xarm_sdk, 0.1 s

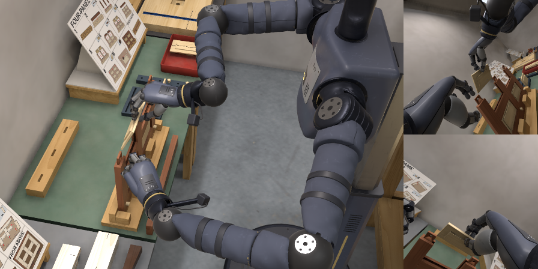R 563 107 1168, 52 -4 -85, 85 -9 52, 1, tips 15 38 124, 24 54 125, 6 55 125, -10 43 56, -22 42 51. L 537 258 1113, 39 -60 -70, -38 58 -72, 35, tips 15 -22 125, 24 -72 126, 6 -72 125, -9 -40 66, -21 -39 60. Camera 353 1106 2125, 3 -71 -71, -99 -9 5
right.set_servo_cartesian([562.8, 106.7, 1167.7, 148.4, -0.8, 84.5])
right.set_gripper_position(10)
right.move_thumb(15.3, 38.4, 124.0)
right.move_index(23.9, 54.3, 125.1)
right.move_middle(6.5, 54.9, 125.1)
right.move_ring(-10.0, 43.2, 55.9)
right.move_little(-22.2, 42.0, 51.0)
left.set_servo_cartesian([537.4, 258.1, 1113.1, -134.1, 0.0, -147.0])
left.set_gripper_position(309)
left.move_thumb(14.7, -21.9, 124.6)
left.move_index(23.7, -71.9, 125.9)
left.move_middle(6.4, -71.8, 125.4)
left.move_ring(-9.5, -40.0, 65.7)
left.move_little(-21.3, -38.7, 59.5)

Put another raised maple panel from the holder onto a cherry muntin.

right.set_servo_cartesian([561.8, 106.0, 1163.9, 145.9, -0.5, 84.0])
right.set_gripper_position(0)
right.move_thumb(16.3, 49.0, 120.8)
right.move_index(22.1, 48.7, 123.4)
right.move_middle(5.8, 49.8, 123.0)
right.move_ring(-10.0, 43.4, 55.9)
right.move_little(-21.9, 42.0, 51.0)
left.set_servo_cartesian([537.3, 257.9, 1113.2, -134.1, 0.0, -147.0])
left.move_thumb(14.9, -21.5, 124.7)
left.move_index(23.6, -71.1, 126.1)
left.move_middle(6.3, -71.3, 125.3)
left.move_ring(-9.5, -40.0, 65.9)
left.move_little(-21.2, -38.7, 59.5)
